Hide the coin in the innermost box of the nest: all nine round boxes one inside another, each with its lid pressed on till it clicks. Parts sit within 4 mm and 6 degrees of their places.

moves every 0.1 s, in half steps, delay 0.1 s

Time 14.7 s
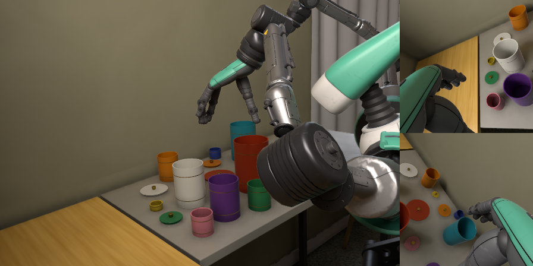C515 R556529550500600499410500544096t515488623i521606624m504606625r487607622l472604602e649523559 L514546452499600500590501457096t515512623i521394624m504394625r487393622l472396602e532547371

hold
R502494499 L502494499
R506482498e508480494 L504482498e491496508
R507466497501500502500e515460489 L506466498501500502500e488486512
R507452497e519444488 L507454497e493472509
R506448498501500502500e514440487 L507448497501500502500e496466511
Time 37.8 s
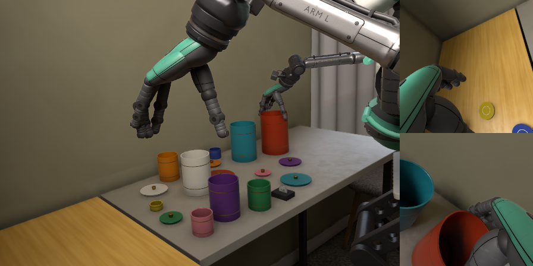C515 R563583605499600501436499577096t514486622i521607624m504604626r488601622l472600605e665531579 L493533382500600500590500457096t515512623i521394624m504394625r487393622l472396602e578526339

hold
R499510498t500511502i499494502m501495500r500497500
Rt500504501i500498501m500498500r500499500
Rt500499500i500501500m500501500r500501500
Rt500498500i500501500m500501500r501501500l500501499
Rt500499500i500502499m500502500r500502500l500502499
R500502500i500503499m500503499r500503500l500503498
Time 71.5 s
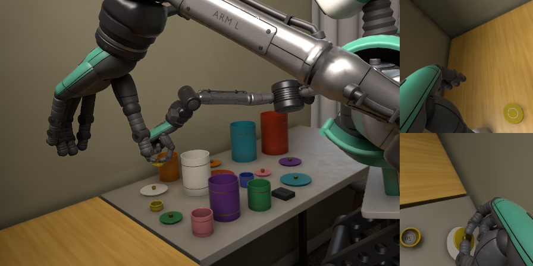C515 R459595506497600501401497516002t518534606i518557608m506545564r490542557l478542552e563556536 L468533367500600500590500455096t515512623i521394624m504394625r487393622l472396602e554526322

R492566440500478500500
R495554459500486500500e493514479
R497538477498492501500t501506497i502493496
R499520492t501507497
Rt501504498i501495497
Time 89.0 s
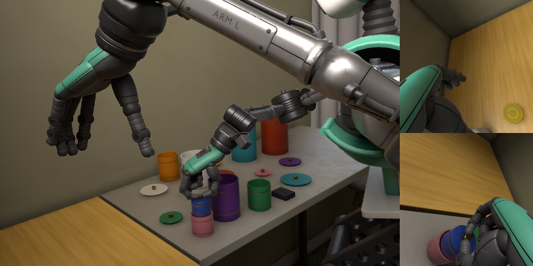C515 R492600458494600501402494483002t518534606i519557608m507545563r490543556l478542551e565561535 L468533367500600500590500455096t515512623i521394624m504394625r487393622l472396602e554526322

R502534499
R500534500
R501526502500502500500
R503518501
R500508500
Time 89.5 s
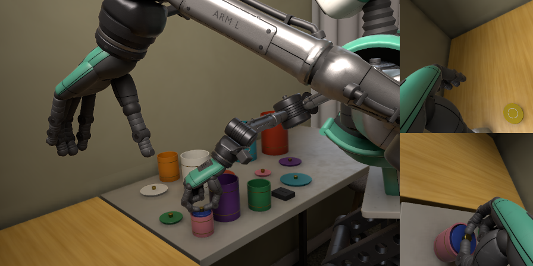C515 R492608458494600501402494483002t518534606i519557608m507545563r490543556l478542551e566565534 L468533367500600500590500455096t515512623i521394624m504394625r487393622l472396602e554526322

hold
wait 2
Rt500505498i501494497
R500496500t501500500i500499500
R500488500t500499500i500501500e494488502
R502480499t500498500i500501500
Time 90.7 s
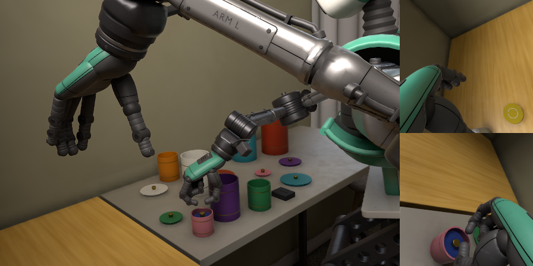C515 R492602458494600501402494483007t518531606i518561608m507544565r490542557l478541552e565562534 L468533367500600500590500455096t515512623i521394624m504394625r487393622l472396602e554526322

Rm500500506l501498503
R501496502t499498500i499503500m500500505r501497504l501498503
R501482502t499495501i499506499
R504462505500498500500r500499503
R512444517500496500500t500497500r500500502l500500501
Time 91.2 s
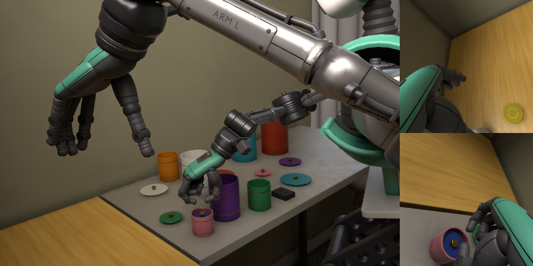C515 R492600458494600501402494483012t517528607i517566608m507544574r491540564l479538558e565560535 L468533367500600500590500455096t515512623i521394624m504394625r487393622l472396602e554526322

R522436536499492498500l500500501
R536448565499488498500r500500502
R549468584499484498500l500501501e570476577
R554488596499480498500e589478581
R553500599499478498500e601480574
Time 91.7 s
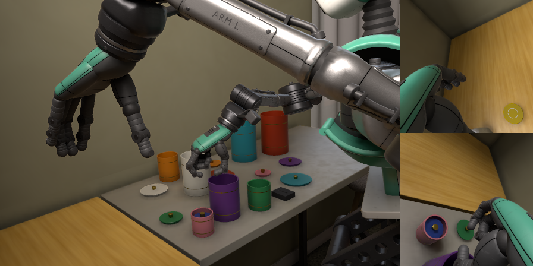C515 R501588473494600500404494473015t517526607i517568607m507544574r490540566l479539559e579554551 L468533367500600500590500455096t515512623i521394624m504394625r487393622l472396602e554526322

R551510600498478496500e609482562
R550516601498478496500e613478550
R551524600499480498500e610476538
R552530597499484498500e606474529
R553532595499490498500
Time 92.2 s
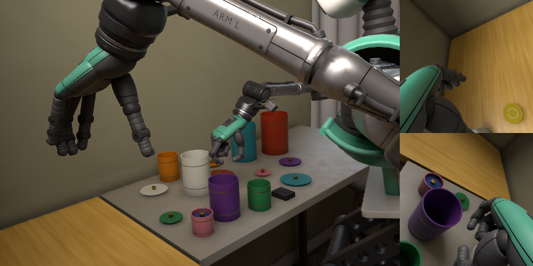C515 R515592499496600498411496455015t517526607i517568607m507544574r490540566l479539559e608548564 L468533367500600500590500455096t515512623i521394624m504394625r487393622l472396602e554526322

R553534593502494499500
R553536593502496499500
R555538592500496500500
R554540590
R553542588
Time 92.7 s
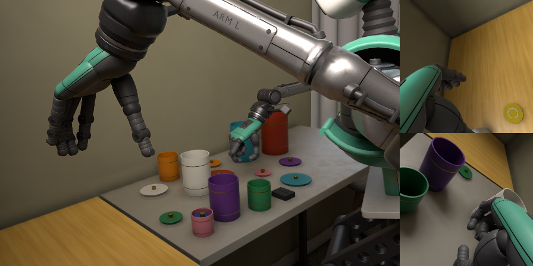C515 R529602524496600498413496451015t517526607i517568607m507544574r490540566l479539559e632540564 L468533367500600500590500455096t515512623i521394624m504394625r487393622l472396602e554526322

R552542586
R550540581
R537534562
R524526540
R510514518
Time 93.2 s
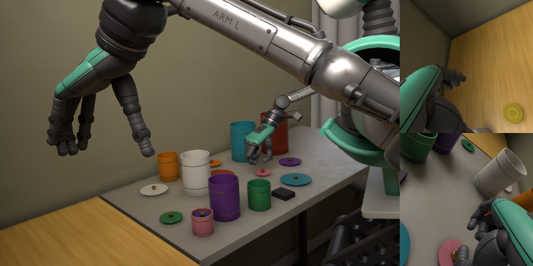C515 R541612544496600498413496451015t517526607i517568607m507544574r490540566l479539559e642535562 L468533367500600500590500455096t515512623i521394624m504394625r487393622l472396602e554526322

R502504506
hold
hold
R503516501t500505500i500496501
R505532502
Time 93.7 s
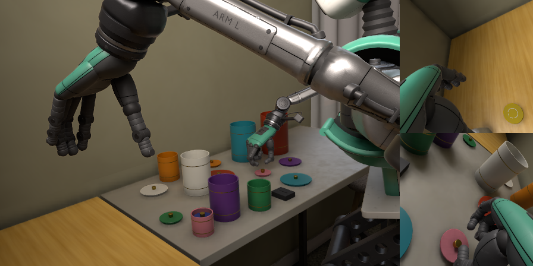C515 R542614546496600498413496450013t517527607i517567608m507544574r490540566l479539559e641536562 L468533367500600500590500455096t515512623i521394624m504394625r487393622l472396602e554526322

R503532501i501495500
R501524502t500502500i501494500
R500516500i501495500
R500510500t500502500i500495500
Rt500503500i500495500
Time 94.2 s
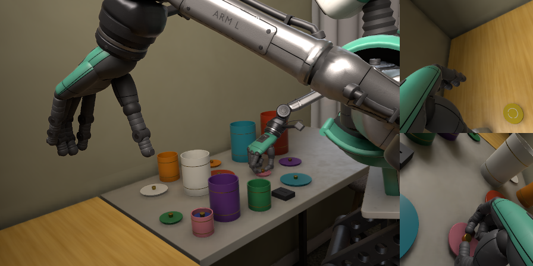C515 R543620546496600498413496450005t517532606i518559608m507544574r490540566l479539559e640538562 L468533367500600500590500455096t515512623i521394624m504394625r487393622l472396602e554526322

Rt500502500i500495500
Rt500501499i500498499r500501499
Rt501504498i501496497m500500497r500500497l500500498
R503502501t501507497i501494496l501500497
R502496499m500500497r500500497
R498486494t501507497i502492496m500500497r500500497l501501498
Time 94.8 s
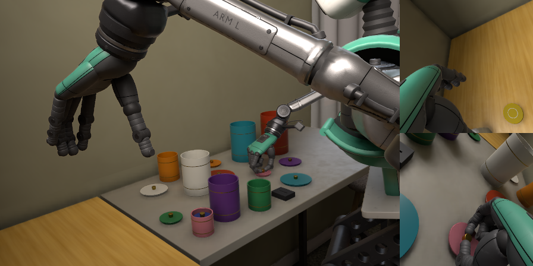C515 R543620546497600498413496450002t518534606i518557607m507544571r490540563l479539557e640538562 L468533367500600500590500455096t515512623i521394624m504394625r487393622l472396602e554526322

R491472484m500500497r500500497l501500498
R480458463m500500497r500500497l500500498
R469450442
R460446428m500500497r500500497l500500498
R454444422
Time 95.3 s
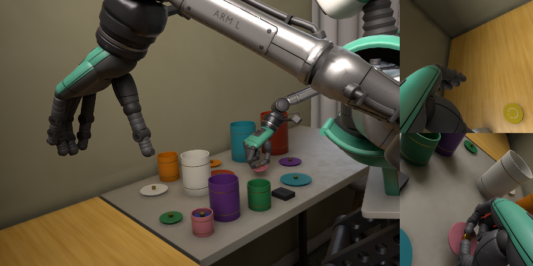C515 R536609535496600498413496450001t518534606i520557608m507544566r491540559l479540554e637538563 L468533367500600500590500455096t515512623i521394624m504394625r487393622l472396602e554526322

R454444417m500500497r499501498l500501498e447518509
R453444416500502500500e439518509
R451448416500504500500e429522507
R451452416500504500500i500492496m500501499r500501499l500501499e421524503
R450454415500506500500
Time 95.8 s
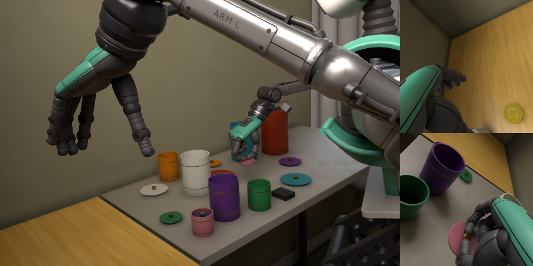C515 R523595512497600498412496452002t518534606i519557608m507544563r490541557l478541552e620544565 L468533367500600500590500455096t515512623i521394624m504394625r487393622l472396602e554526322

R448458414500510500500
R445464413498514501500r500502499
R444470411498516501500
R444478409500518500500
R442486410500522500500e386512451
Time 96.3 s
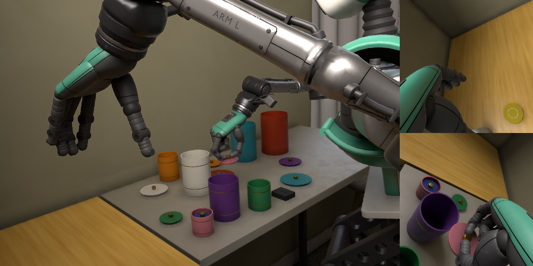C515 R508586489497600499407497464002t518534606i518557608m507545563r490543556l478541551e592551559 L468533367500600500590500455096t515512623i521394624m504394625r487393622l472396602e554526322

R443492407501520502500e392508442
R447500405501518502500e402510433
R454512407499514503500e415514428
R460528413498510501500e432518431
R469550433500508500500
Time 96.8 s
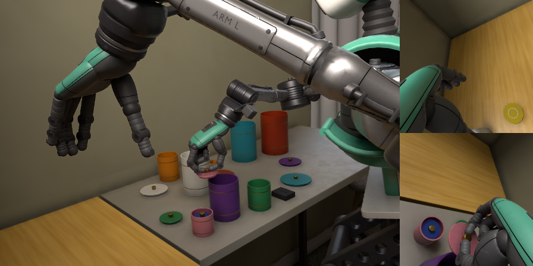C515 R495588464497600499403496478002t518534606i518557608m507545563r490543556l478541551e567554541 L468533367500600500590499455096t515512623i521394624m504394625r487393622l472396602e554527322

R479566455500508500500
R491564478499506503500
R499548492499504503500
R502526499500502500500
hold
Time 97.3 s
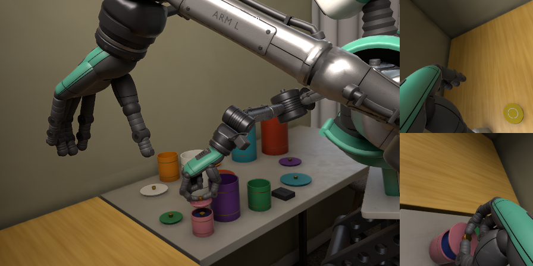C515 R492601457496600499402496483002t518534606i518557608m507545563r490543556l478541551e564560535 L468533367500600500590500455096t515512623i521394624m504394625r487393622l472396602e554527322

hold
hold
R500512500t500510496i502489494
R500522500498500501500t501511495i503488493
R500524500t501512494i503487493
R501520502
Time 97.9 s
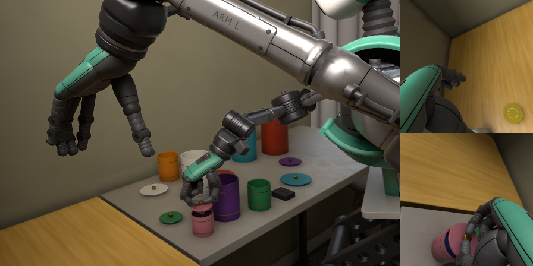C515 R492604457496600499402496483002t518534606i518557608m507545563r490543556l478541551e565562535 L468533367500600500590500455096t515512623i521394624m504394625r487393622l472396602e554527322

R501520502
R500518500
R500522500
R500528500e504504498
R501528502
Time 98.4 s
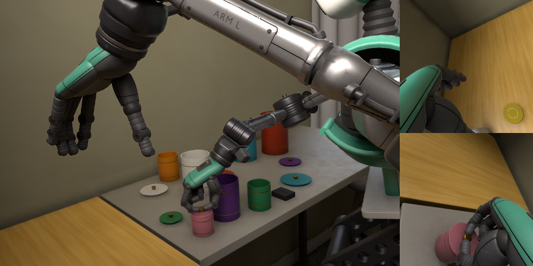C515 R492608457495600498402495483002t518534605i518557608m507545563r490543556l478541551e566563534 L469533367500600500590500455096t515512623i521394624m504394625r487393622l472396602e554526322

hold
hold
hold
R501514502
R501502502
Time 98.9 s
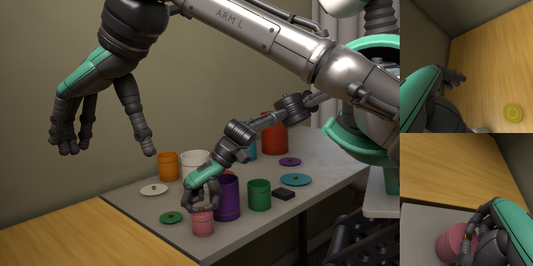C515 R492608457495600498402495483002t518534605i519557607m507545563r490543556l478541551e566563535 L469533367500600500590500455096t515512623i521394624m504394625r487393622l472396602e554526322

R500488500
R504472498500498500500
R517446493500492500500
R531428487500484500500
R545420479502478499500e494464516
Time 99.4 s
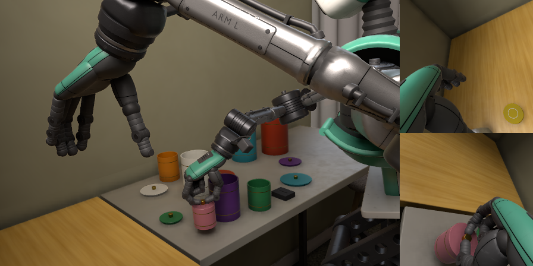C515 R495598456496600498403496477002t518534606i518557608m507545563r490543556l478541551e565559536 L468533367500600500590500455096t515512623i521394624m504394625r487393622l472396602e554526322

R553416477502476499500e494460518
R559414490502474499500e502462525
R562416508500470500500e518464536
R562428534499468498500
R559440557499466498500
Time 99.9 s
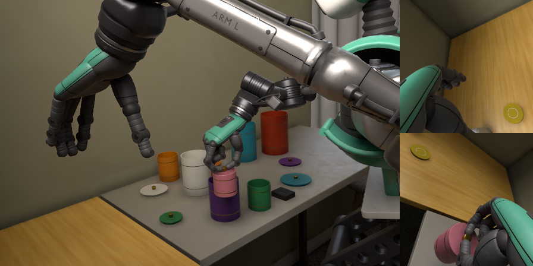C515 R510577456496600498412496453002t518534606i518557608m507545563r490543556l478541551e569550545 L468533367500600500590500455096t515512623i521394624m504394625r487393622l472396602e554526322

R556458576499466498500
R556474585501468497500
R557500587501472497500
R555524583500476500500
R549546573500480500500
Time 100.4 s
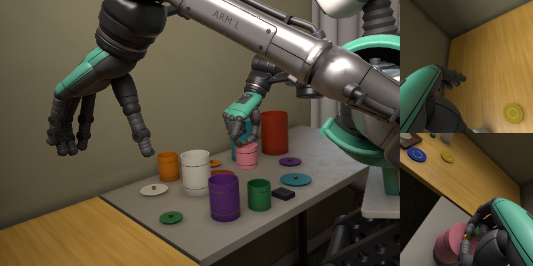C515 R525573477497600497427496431002t518534606i518557608m507545563r490543556l478541551e594548560 L468533367500600500590500455096t515512623i521394624m504394625r487393622l472396602e554526322

R540558559499482498500
R526554535499486498500
R512542517501490497500
R502522506
hold
